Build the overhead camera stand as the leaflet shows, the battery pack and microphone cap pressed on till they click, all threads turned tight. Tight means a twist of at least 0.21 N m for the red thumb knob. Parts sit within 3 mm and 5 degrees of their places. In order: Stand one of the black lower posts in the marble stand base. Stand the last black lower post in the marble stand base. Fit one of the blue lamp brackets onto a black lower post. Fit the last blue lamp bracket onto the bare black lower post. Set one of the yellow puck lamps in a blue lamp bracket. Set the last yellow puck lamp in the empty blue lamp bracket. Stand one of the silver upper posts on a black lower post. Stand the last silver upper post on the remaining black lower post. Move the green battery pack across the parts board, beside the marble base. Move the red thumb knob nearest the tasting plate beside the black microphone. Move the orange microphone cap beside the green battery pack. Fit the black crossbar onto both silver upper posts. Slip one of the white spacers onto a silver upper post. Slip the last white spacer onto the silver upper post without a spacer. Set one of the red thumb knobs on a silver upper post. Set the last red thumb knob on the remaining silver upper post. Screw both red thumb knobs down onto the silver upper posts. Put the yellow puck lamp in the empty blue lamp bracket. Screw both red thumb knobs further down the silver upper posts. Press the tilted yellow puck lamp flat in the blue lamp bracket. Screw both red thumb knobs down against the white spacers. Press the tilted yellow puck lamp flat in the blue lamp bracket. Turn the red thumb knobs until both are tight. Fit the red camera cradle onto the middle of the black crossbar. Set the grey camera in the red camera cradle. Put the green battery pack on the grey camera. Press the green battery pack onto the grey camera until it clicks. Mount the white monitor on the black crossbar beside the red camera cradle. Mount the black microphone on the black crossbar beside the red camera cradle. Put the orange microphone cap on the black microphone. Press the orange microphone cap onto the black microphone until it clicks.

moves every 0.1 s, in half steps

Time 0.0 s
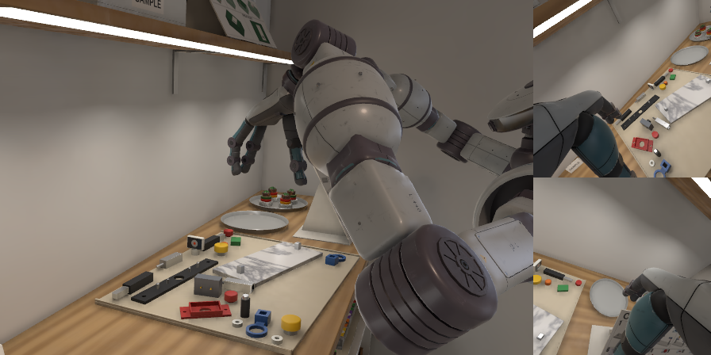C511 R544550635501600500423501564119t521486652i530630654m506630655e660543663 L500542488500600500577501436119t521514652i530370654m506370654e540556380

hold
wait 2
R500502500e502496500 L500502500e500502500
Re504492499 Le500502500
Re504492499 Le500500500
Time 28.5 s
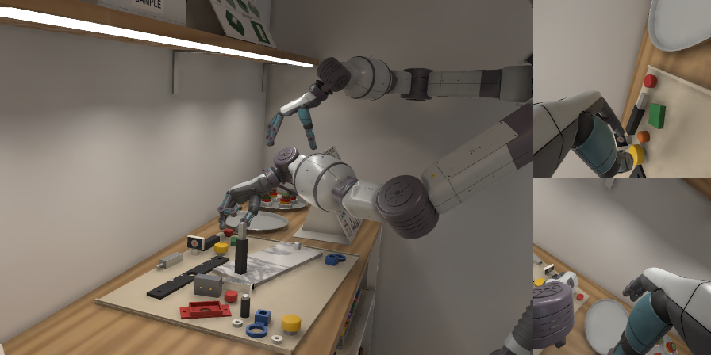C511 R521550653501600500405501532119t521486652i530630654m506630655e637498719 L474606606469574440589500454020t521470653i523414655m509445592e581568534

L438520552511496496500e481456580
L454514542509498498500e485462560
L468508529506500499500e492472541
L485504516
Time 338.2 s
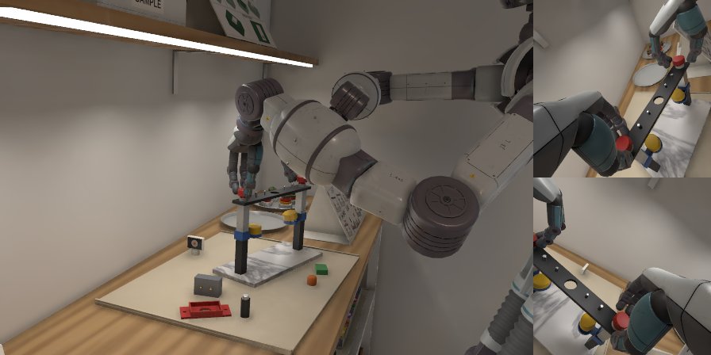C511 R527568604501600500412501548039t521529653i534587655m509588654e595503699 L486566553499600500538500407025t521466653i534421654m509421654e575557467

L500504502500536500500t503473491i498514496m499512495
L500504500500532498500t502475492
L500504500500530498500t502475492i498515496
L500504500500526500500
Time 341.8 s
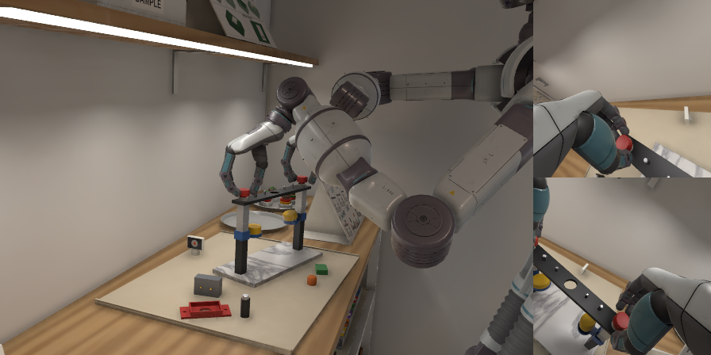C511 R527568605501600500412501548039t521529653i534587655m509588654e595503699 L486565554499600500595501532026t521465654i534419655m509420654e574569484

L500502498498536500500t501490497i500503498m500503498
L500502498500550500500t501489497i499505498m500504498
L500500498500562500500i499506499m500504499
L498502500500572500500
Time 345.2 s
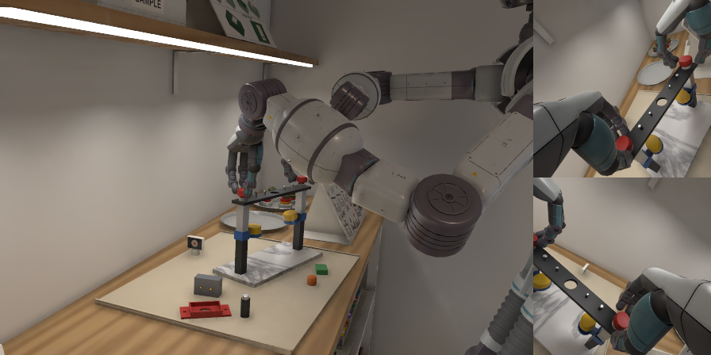C511 R527568604501600500412501548039t521529653i534587655m509588654e595503699 L486565553499600499546500411025t521466653i534421655m509421654e575556465

L500504500500528500500t501489498i499503499m500503499
L500504500500536500500t501478494i499508497m500508497
L500504500500536500500t502472491i499513496m499512495
L500504502500532500500m499512495
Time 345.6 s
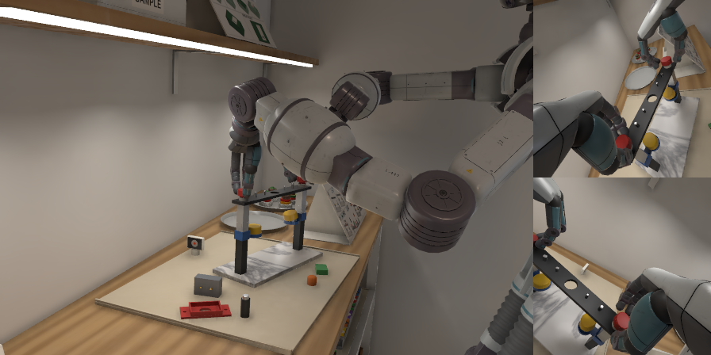C511 R527568604501600500412501548039t521529653i534587655m509588654e595503699 L486566553499600499525500403022t523463653i534420654m509422654e573554467

L500504502500530498500t500474491i498514496m499512495
L500504502500528498500
L500502502500524500500
L500502500500522500500
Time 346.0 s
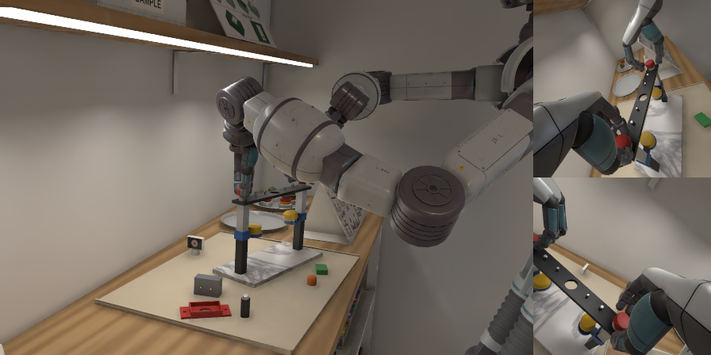C511 R527568604501600500412501548039t521529653i534587655m509588654e595503699 L486566553499600500505500400019t525462653i534421654m508424653e570553470

L502504500498520500500
L502502502498512500500t496476492
L502502502
Lt494475491m501508497
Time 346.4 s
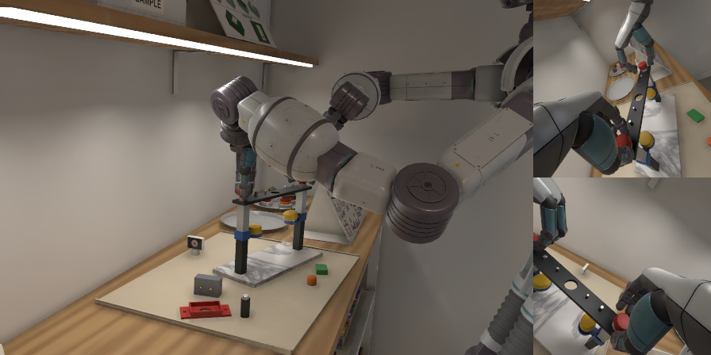C511 R527568604501600500412501548039t521529653i534587655m509588654e595503699 L486566553499600500497500400019t526462653i534421654m508425653e568552472

hold
L500502500500498500500
L500504500500486500500
L502504500500474500500t495481494i498510497m500506498
L502504500500480500500t499494498i499503499m500503499
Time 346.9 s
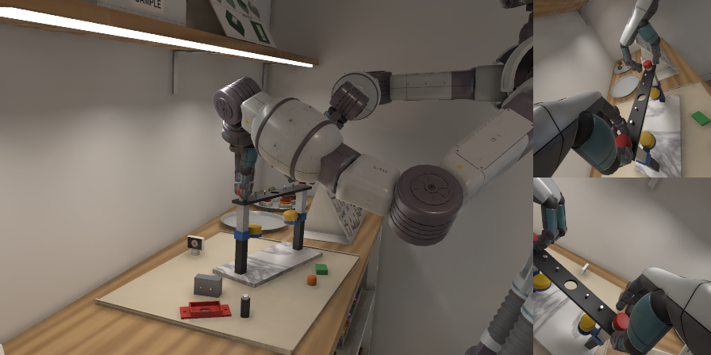C511 R527568604501600500412501548039t521529653i534587655m509588654e595503699 L486566553499600500507500400019t524462653i534422654m508423653e570553470

Lt502500500i500499500m500501500
Lt502500500m500500499
Lt501500500i500499500m500499500
Lt501500500i500499500
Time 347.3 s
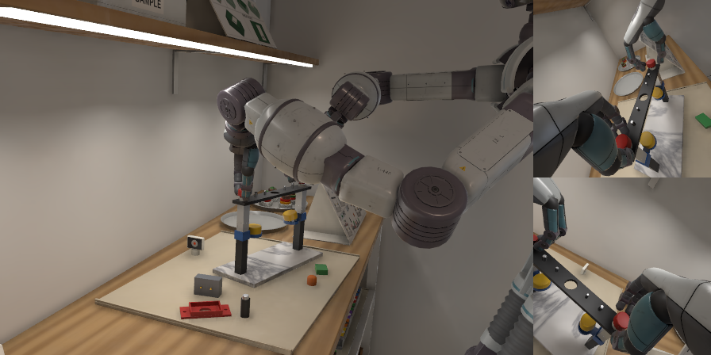C511 R527568604501600500412501548039t521529653i534587655m509588654e595503699 L486567553499600500510500400023t525464653i534420654m508423653e571554469

Lt501502500i500497500m500497500
Lt499506500i500492500m500491501
Lt497508500m501490501
Lt497505500i500496500m501493501
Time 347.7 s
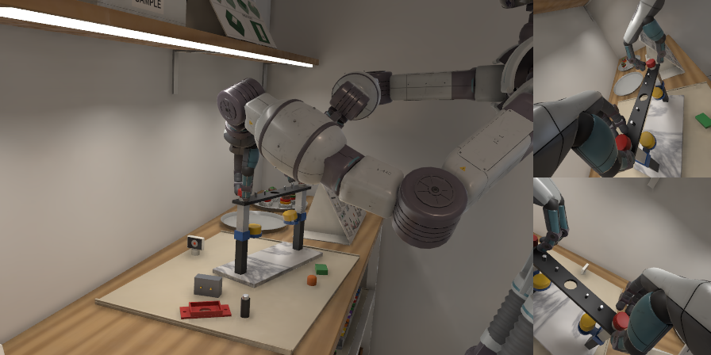C511 R527568604501600500412501548039t521529653i534587655m509588654e595503699 L486567553499600500510500400036t524470653i534413654m508415654e571554469

Lt497502500
hold
L500500500498496500500
L500500500498484500500
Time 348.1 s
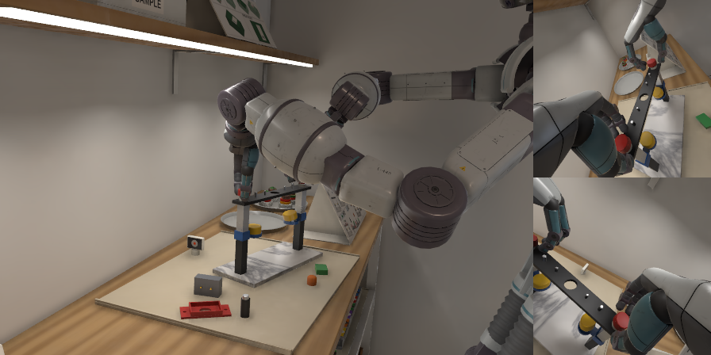C511 R527568604501600500412501548039t521529653i534587655m509588654e595503699 L486567553499600499512500401040t522472653i534412654m509412654e571554469

L500500500500472500500
L500496500500466500500
L500490500500466502500t500498500m500501500
L500490500502466502500t500494500i500504500m500505500
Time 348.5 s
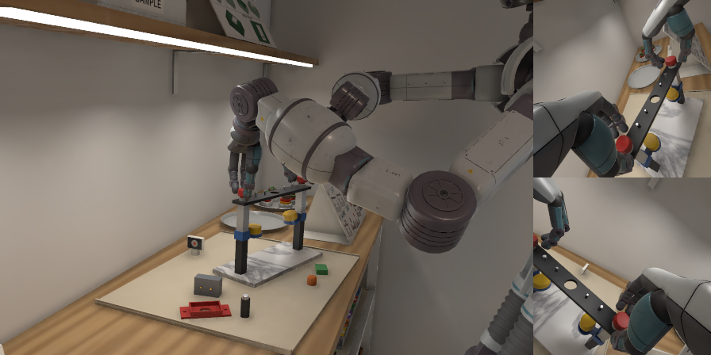C511 R527568604501600500412501548039t521529653i534587655m509588654e595503699 L486565553499600499536500407038t522471653i534412654m509413654e573555466

L502498500502468500500t500491500i500508500m500508500
L500502500500480500500t500490500i500510500m500510500
Lt500498500i499500500m499500500
L500502500500514500500t501491497i499500499m500501498
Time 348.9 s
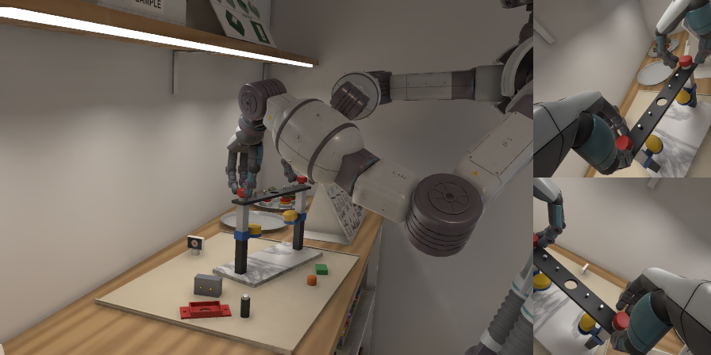C511 R527568604501600500412501548039t521529653i534587655m509588654e595503699 L486565553499600500546500411026t522465654i534419654m509419654e575555464

L500504500500530500500t502481493i498505497m499506496
L500504500500536500500t502476492i499510497m500510496
L500502502500536500500t501479493m500510496
L500502502500532500500t500479493i499512497m500512496
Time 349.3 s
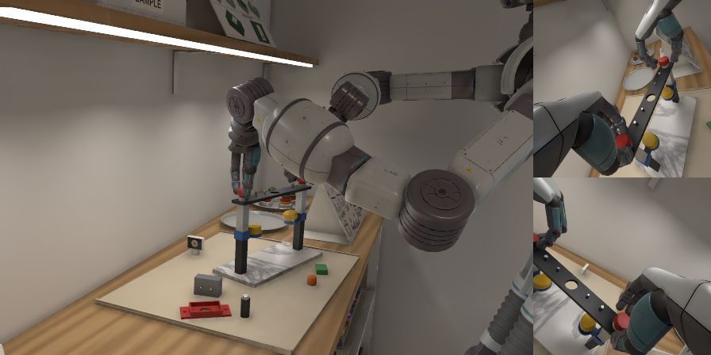C511 R527568604501600500412501548039t521529653i534587655m509588654e595503699 L486566553499600500522500403021t525461652i534419654m509420653e573554466

L500504502500530500500
L502504502500528498500t498478493i498512497m500510497
L502502502498524498500t497478493
L500502502498522500500
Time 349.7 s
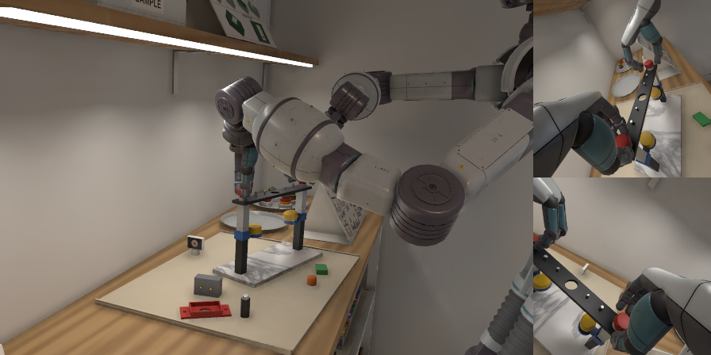C511 R527568604501600500412501548039t521529653i534587655m509588654e595503699 L486566553499600500504500400020t526461652i533420654m508423653e570553470

L500502502500520500500
L502502500500514500500t495478492m500507497
hold
hold
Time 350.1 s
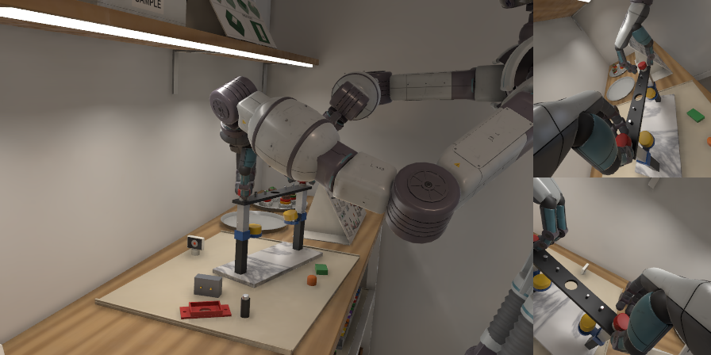C511 R527568604501600500412501548039t521529653i534587655m509588654e595503699 L485567553499600500496500400019t526461652i533420654m508423652e568552471

hold
L502504502498484500500t493478492i499511497
L502504502498472500500t494484495i499508498m500505499
L502504500500478500500t499494498i500503499m500502499
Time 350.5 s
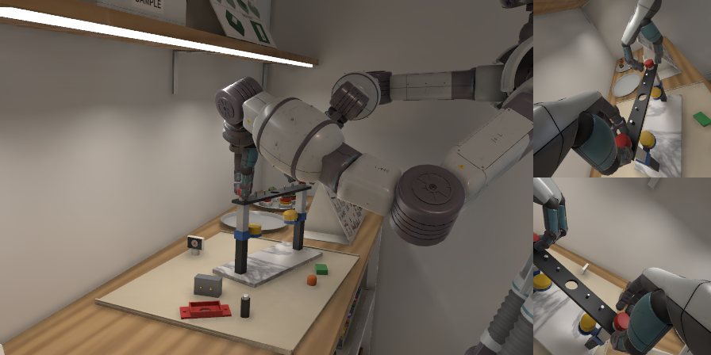C511 R527568604501600500412501548039t521529653i534587655m509588654e595503699 L486567553499600500509500400020t524461652i534420654m508422653e570553470

Lt502500500i500499500m500501500
Lt502500500m500500499
Lt502500500i499498500
Lt501500500m500499500
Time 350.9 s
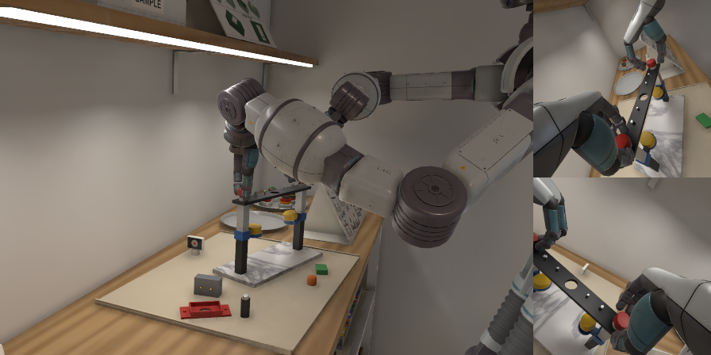C511 R527568604501600500412501548039t521529653i534587655m509588654e595503699 L486567553499600500510500400024t526464653i533418654m508422652e571553469

Lt501502499i500497500m500497500
Lt499506500i500494501m501492501
Lt497508501m501492502
Lt496507501
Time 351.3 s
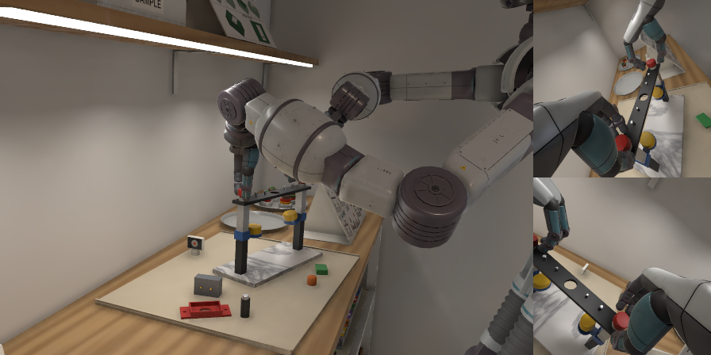C511 R527568604501600500412501548039t521529653i534587655m509588654e595503699 L486567553499600500510500401037t524470653i533412654m509414654e571553469

L500500500500498500500t497503500
L500500500500486500500t498500500m500499500
L500500500500472500500i501500500
L500494498500466500500
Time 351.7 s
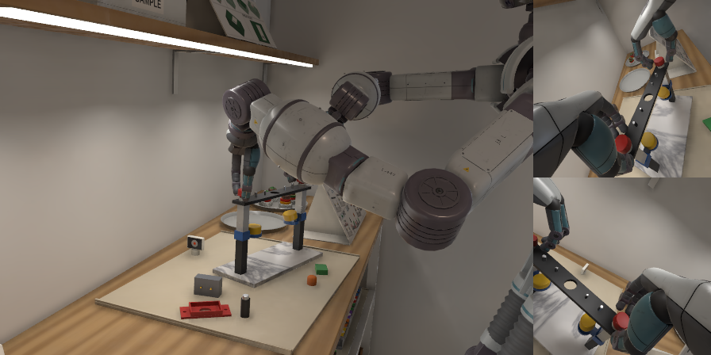C511 R527568604501600500412501548039t521529653i534587655m509588654e595503699 L486567553499600500523500403039t522472653i534412654m509413654e572554467

L500488498500464500500t500498500i500501500m500501500
L500490500500464502500t500495500i500505500m500505500
L500498500500468502500t500492500i500508500m500508500
L500502500500480500500t499490500i500510500m500510500
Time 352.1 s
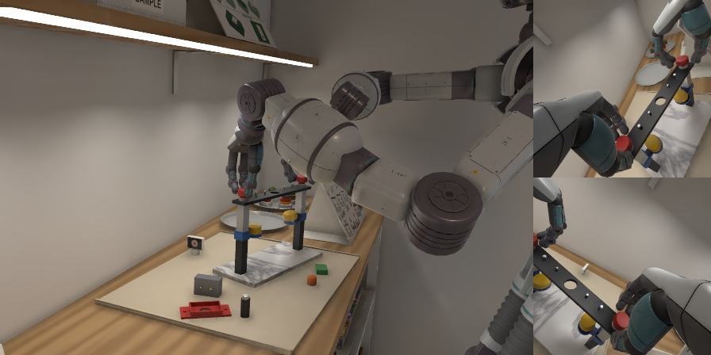C511 R527568604501600500412501548039t521529653i534587655m509588654e595503699 L486566553499600499546500411027t522466653i534418655m509419654e575555464

L500500500500496500500t500496500i500505500m500505500
L500502502500514500500t500500499i499500500m500499500
L500504502500530500500t501490497i499504499m500503498
L500504500500536500500t502479494i499509497m500508496
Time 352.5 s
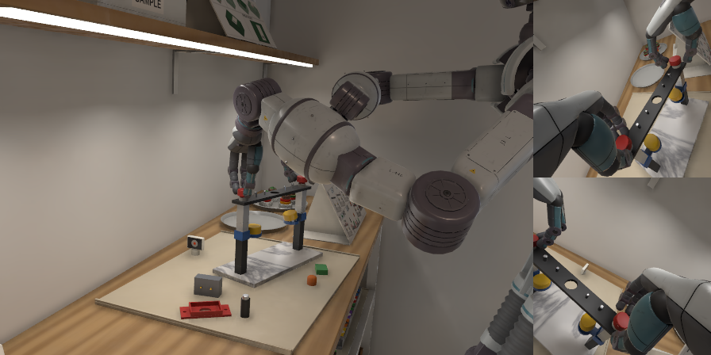C511 R527568604501600500412501548039t521529653i534587655m509588654e595503699 L486566553499600499534500406023t522464653i533420655m509421654e574554465

L500504500500536500500t502473491i498513496m499512495
L500504500500532500500
L500504500500530498500i498514496m500511496
L500504502500526498500
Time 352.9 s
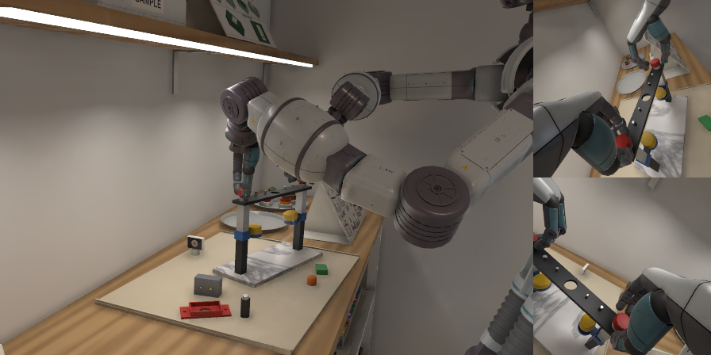C511 R527568604501600500412501548039t521529653i534587655m509588654e595503699 L486566553499600500512500401020t525462653i533420655m508424653e571553468

L500504502500524500500t498475491
L500502502498522500500
L502502502498520500500
L502502500498514500500
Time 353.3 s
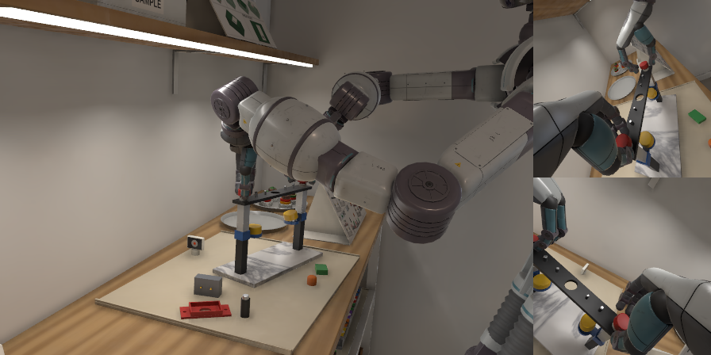C511 R527568604501600500412501548039t521529653i534587655m509588654e595503699 L486566553499600500497500400019t526462652i534421654m508425653e568552471

hold
Lt494476491m500508497
hold
L500502500500498500500
L500504502500484500500
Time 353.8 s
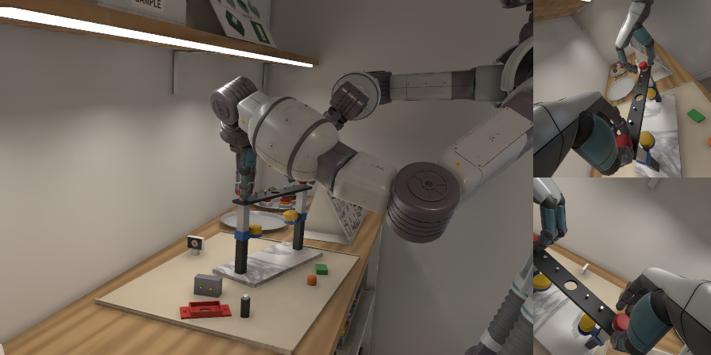C511 R527568604501600500412501548039t521529653i534587655m509588654e595503699 L485567553499600500498500400019t526462652i534421655m508425653e568552471

L502504500498474500500t495482494i499511497m500506498
L502504500498480500500t499494498i500503499m500502499
Lt502500500i500499500m500501500
L500504500500498500500t502500500m500499500
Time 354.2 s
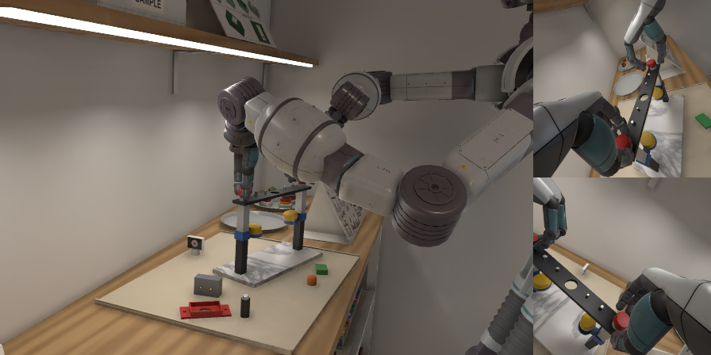C511 R527568604501600500412501548039t521529653i534587655m509588654e595503699 L486567553499600500510500400022t525464653i534421654m508424653e570553469

Li499498500
Lt501500500m500499500
Lt501502500i500497500m500497500
Lt499507500i500493500m500491500
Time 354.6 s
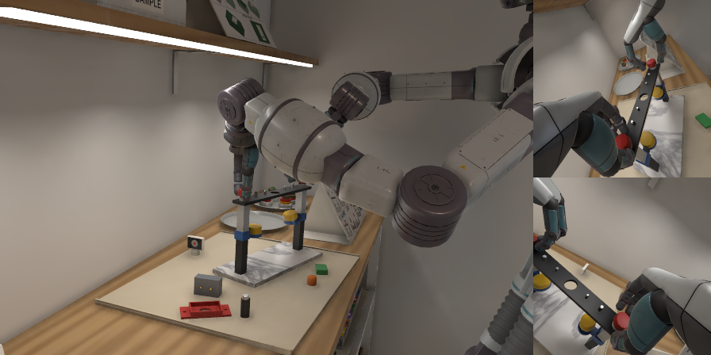C511 R527568604501600500412501548039t521529653i534587655m509588654e595503699 L486567553499600500510500400027t526466653i534418654m508421653e570553469

Lt497510500i500491500m501488501
Lt496506500i500495500m501492501
hold
hold
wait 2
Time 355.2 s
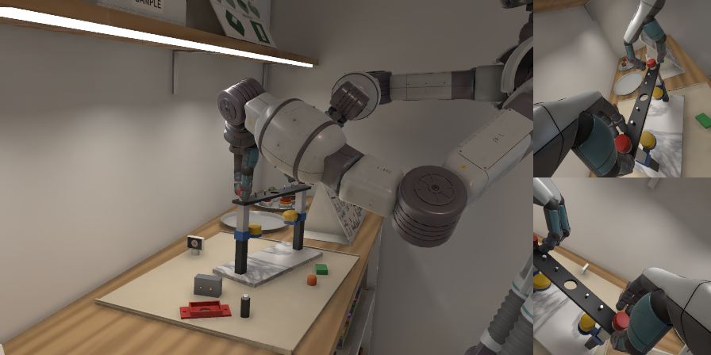C511 R527568604501600500412501548039t521529653i534587655m509588654e595503699 L486567553499600500510500401042t522473653i534411655m509412654e570553469

L500490500
L500480500
L500466500t499500500
L500462500
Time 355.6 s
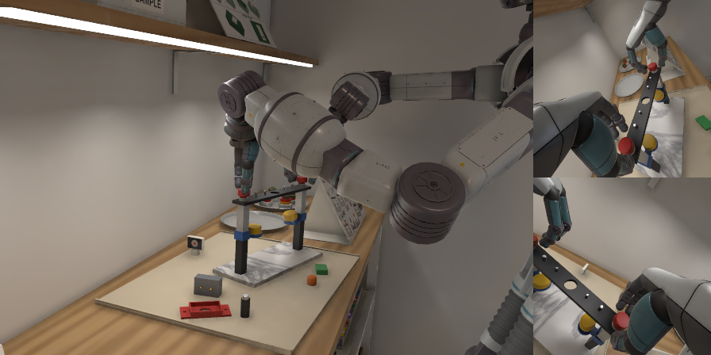C511 R527568604501600500412501548039t521529653i534587655m509588654e595503699 L486562553499600500510500400042t522473653i534411655m509412654e569551469

L498464500
L498474500
L500486500
hold
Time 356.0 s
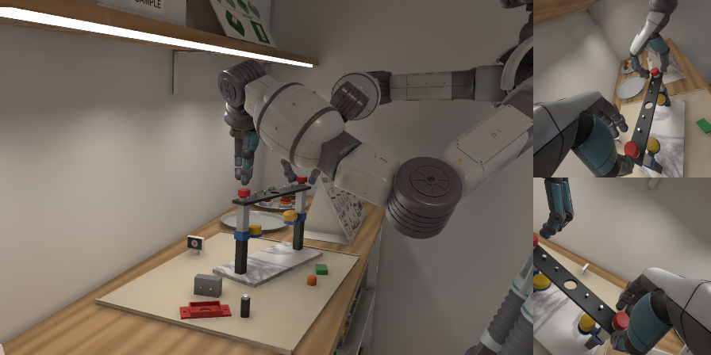C511 R527568604501600500412501548039t521529653i534587655m509588654e595503699 L486557553499600500510500401042t521473653i534411655m509412654e568549469

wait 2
Lt500501501i500498501
Lt500509502i498488502m499509496
Lt500523502i495474502m498529473
Lt500533499i491469499m499531454
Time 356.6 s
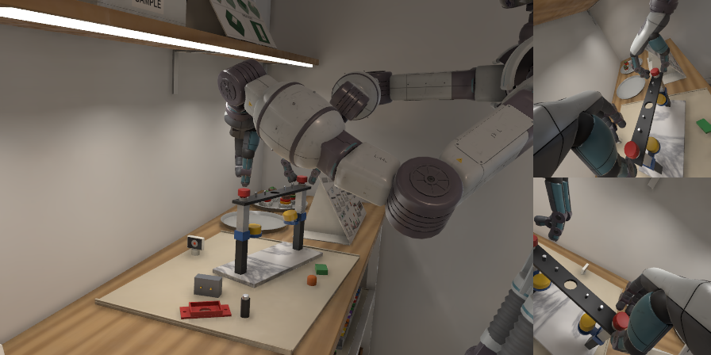C511 R527568604501600500412501548039t521529653i534587655m509588654e595503699 L486557553499600500510500401057t521489655i531391657m508434636e568549469

Lt500530497i493473496m499519454
Lm501505469
Li496494498m501501486
Lm501501493
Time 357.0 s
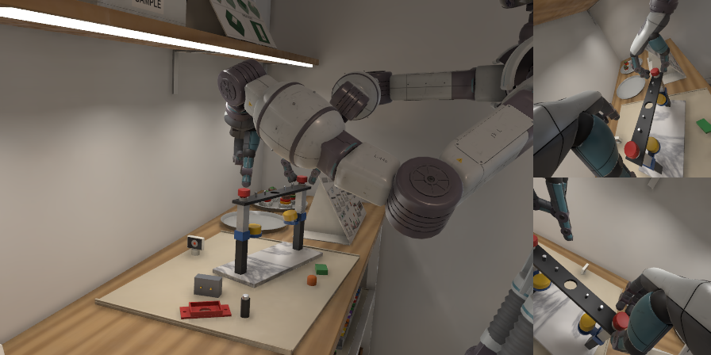C511 R527568604501600500412501548039t521529653i534587655m509588654e595503699 L486557553499600500510500401085t521513652i523371653m508445595e568549469

hold
Le497490493
Le496468475
Le497450463
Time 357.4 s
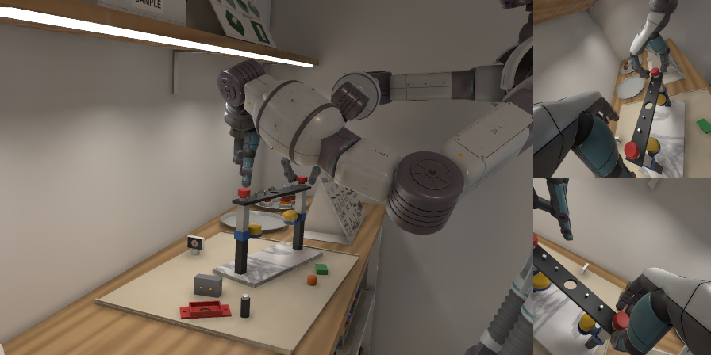C511 R527568604501600500412501548039t521529653i534587655m509588654e595503699 L486557553499600499510500401085t521514652i522372653m509445593e567546467

L498498498500500500500e497442459
Le497444463
Le498446465
Le497446469
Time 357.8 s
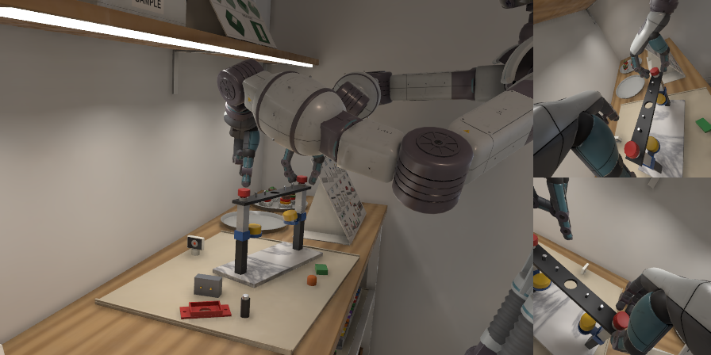C511 R527568604501600500412501548039t521529653i534587655m509588654e595504699 L486557553500600499510499401085t521514652i522372653m509445593e567535459

L500498500e499446473
Le498448475
Le498448479
Le497450483
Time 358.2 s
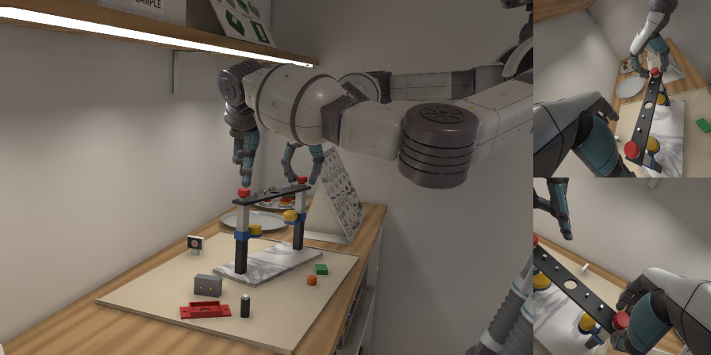C511 R527568604501600500412501548039t521529653i534587655m509588654e595503699 L486557553500600499510499401085t521514652i522372653m509445593e566523454

Le498460487
hold
L500502500
hold
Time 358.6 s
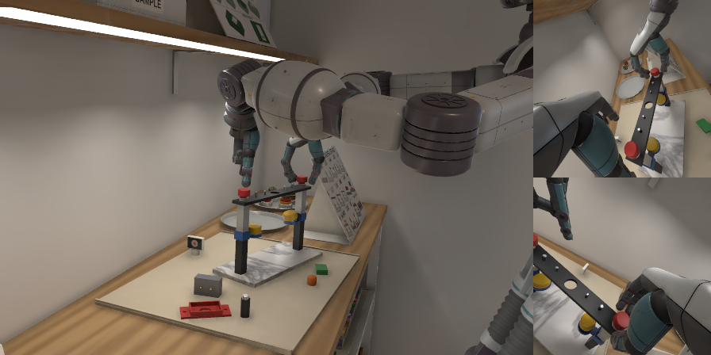C511 R527568604501600500412501548039t521529653i534587655m509588654e595503699 L486557553500600500510500401085t521514652i522372653m509445593e566518453

hold
hold
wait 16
L504502501500498498500t500495501i499501500
L510504502503494496500t500492501i499504501
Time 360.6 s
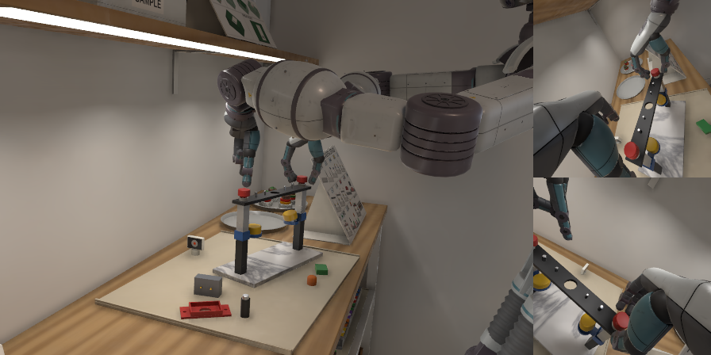C511 R527568604501600500412501548039t521529653i534587655m509588654e595503699 L486557553501600500511500401081t521511653i522374654m509445593e566518453

L514506501507488493500t500492501i499505501
L518506499510484490500t500494500i500505500
L526508501510480488500t500494500i500502499
L528510501511478486500t500495500i500498498
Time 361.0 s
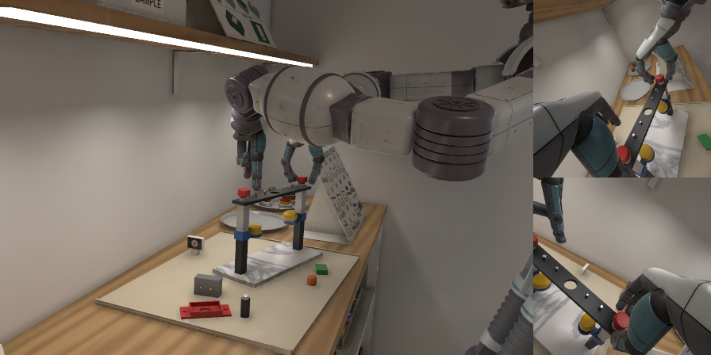C511 R527568604501600500412501548039t521529653i534587655m509588654e595503699 L491559554508599507524505403066t521501653i521385657m509445593e569519449

L530514501513476484500t500494500
L532512502515474484500t500494500i500497498
L532512502515474484500t500494500i500502499
L532512502513474484500t500494500i500505500
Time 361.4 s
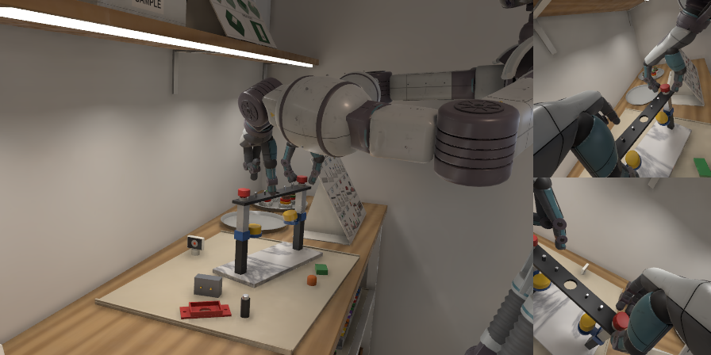C511 R527568604501600500412501548039t521529653i534587655m509588654e595503699 L498561555516597519542511410060t521494653i521383654m509445593e576520442

L532514502513476484500t500495500i500506500
L533514500513476484500t500495500i500506500e532488467
L532512502515474484500t500495500i500506500
L532512502515474484500t500496500i500506500
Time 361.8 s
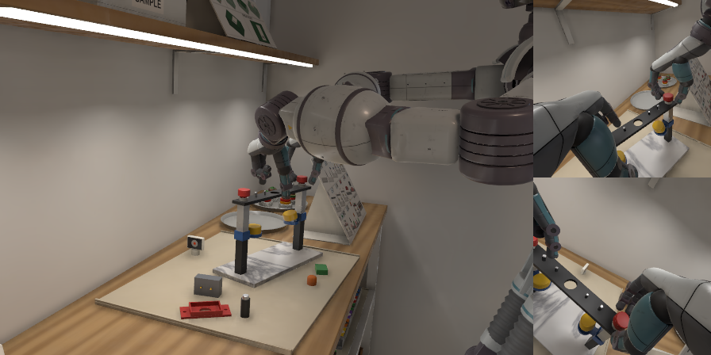C511 R527568604501600500412501548039t521529653i534587655m509588654e595503699 L505564556523592533560513421050t522488653i521391654m509445593e583518435

L532514502513476484500t500496500i500506500
L532514502513476484500t500496500i500506500
L530514503515474484500t500496500i500506500
L530516503515474484500t500496500i500505500
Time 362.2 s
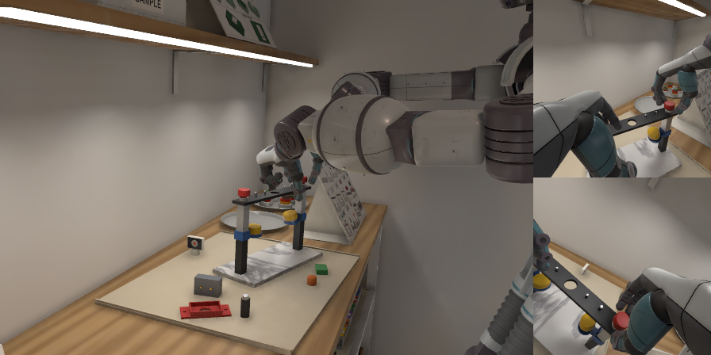C511 R527568604501600500412501548039t521529653i534587655m509588654e595503699 L512566557526585546575513435042t522484653i521399654m509445593e590516430

L530516505517474487500t500496500i500505500
L527516507516474489500t500496500i500505500
L527518507516474489500t500497500i500505500
L525518509516474489500t500497500i500505500
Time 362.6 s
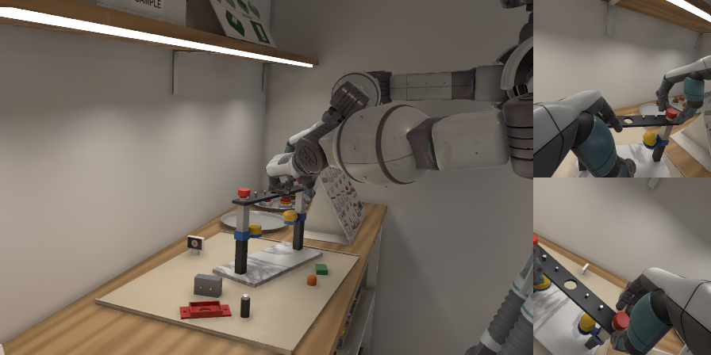C511 R527568604501600500412501548039t521529653i534587655m509588654e595503699 L517570559523576560587512452034t521480653i521405654m509445593e596514425

L525518511516474489500t500497500i500505500
L523518510516476489500t500496500i501505500
L521516510516478491500i501505500
L516516511516478493500t500496500i501504500
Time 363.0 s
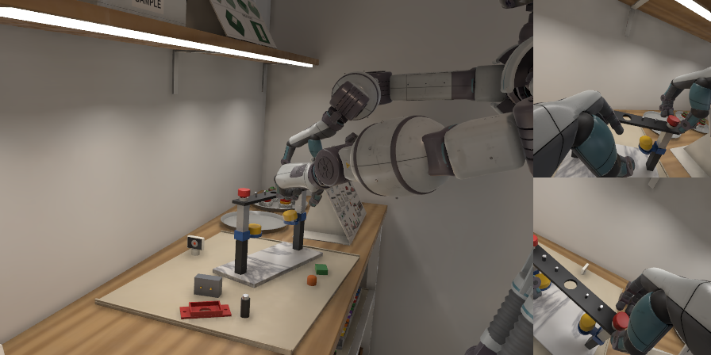C511 R527568604501600500412501548039t521529653i534587655m509588654e595503699 L522573562517567572594510469028t521476653i522411655m509445593e599513423

L514516511513480494500t500496500i500504500
L512514510513482494500t500496500i500504500
L510512512513482494500t500496500i500504500
L510514512513482494500t500496500i500504500
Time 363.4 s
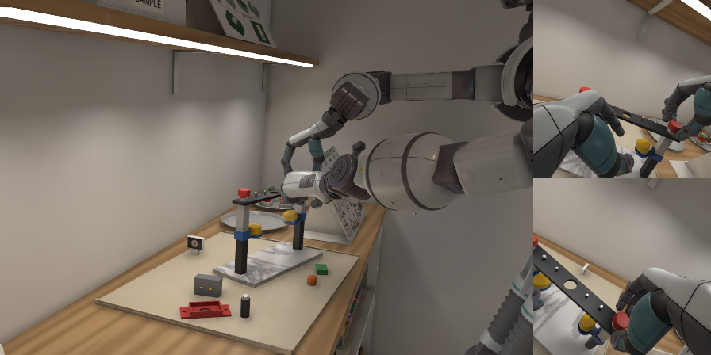C511 R527568604501600500412501548039t521529653i534587655m509588654e595503699 L524575565510559580598508482020t522471653i523416655m509445593e603519422

L510514512513480496500t500496500i500504500e532562502
L508514512515480497500t500496500i501504500e534568504
L510514514517478497500t500496500i501504500e543584512
L511522518517476497500t500496500i501504500
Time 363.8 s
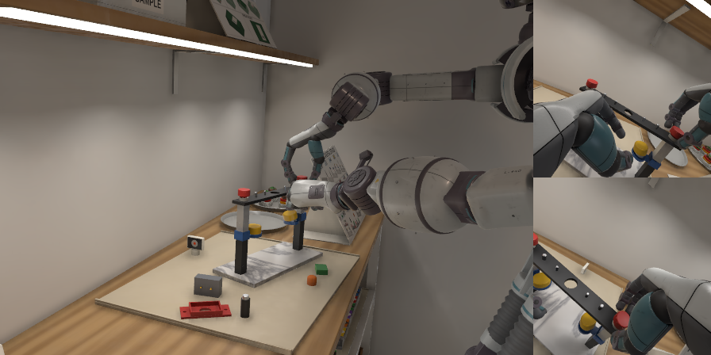C511 R527568604501600500412501548039t521529653i534587655m509588654e595504699 L526578568499550587600507497013t522466653i524420655m509445593e610533424

L508518522518474499500t500496500i500504500
L510526522519474497500t500496500i500504500
L508524524519472497500t500496500i500504500
L506522525520472500500t499496500i500504500
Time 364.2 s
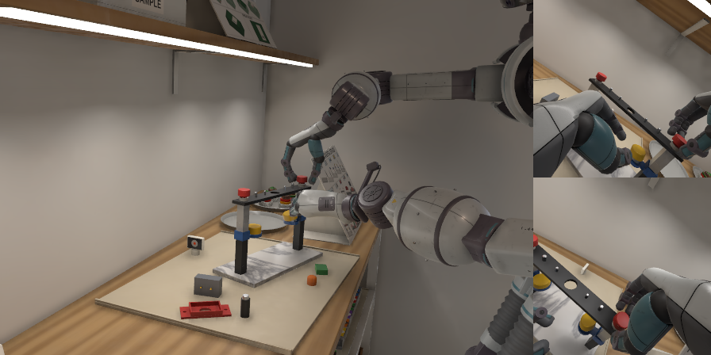C511 R527568604501600500412501548039t521529653i534587655m509588654e595503699 L527582573483538591599504516006t522462653i524425655m509445593e625560432

L506524525518474499500t499496500i500504500
L504522525516478501500t500496500i501504500
L502516521512482500500t500495500i500502500e560582572
L501514514510486500500t500498499i500502499e545556555
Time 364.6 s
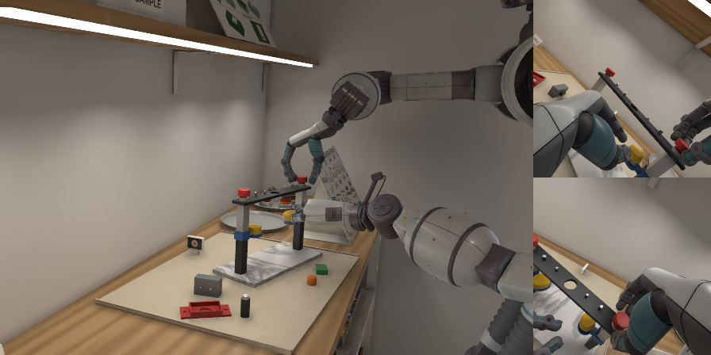C511 R527568604501600500412501548039t521529653i534587655m509588654e595503699 L527585577470528591595501531000t521456653i524429655m509445593e641583448

L499508516506492501500t501487496i502513496m500500497e525538541
L493502525t500498500i500500501m499500500
L489502537t501493498i501505498m500500499
L486500542t500497499i500502499m500500496
